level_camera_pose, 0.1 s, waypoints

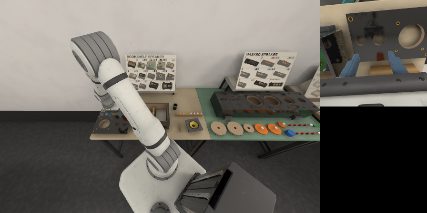R -334 664 449, 1 100 1, -100 1 -1, 62. Base. Head -45 51. Camera 806, 0 78 63, 100 0 0
R417666362501600501400501499062 B500500500 E500500

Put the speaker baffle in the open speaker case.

R402678361500600501400500499062 E504500
